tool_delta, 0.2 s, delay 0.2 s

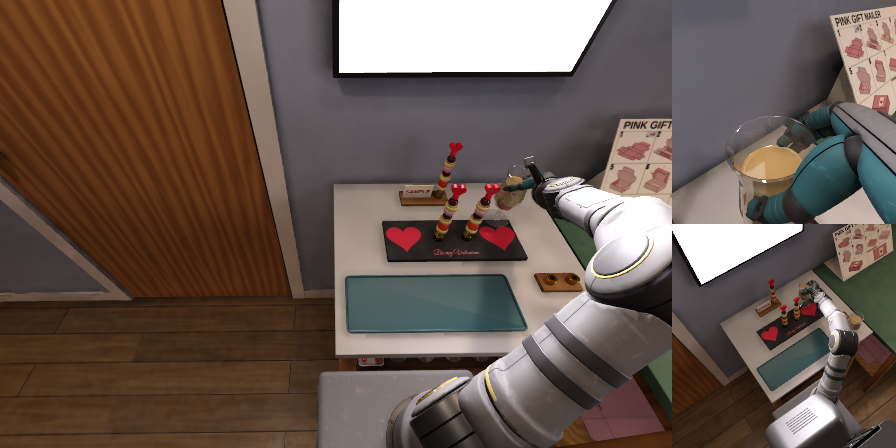R 454 510 566, -31 70 64, 90 -1 44, 52, tips 12 7 104, 17 71 105, 3 73 105. Base. Head -1 50. Camera 696, 0 76 65, 100 0 0

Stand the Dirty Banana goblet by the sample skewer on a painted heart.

R452493489488500511485t502516498i500488499m500493499 B500500500
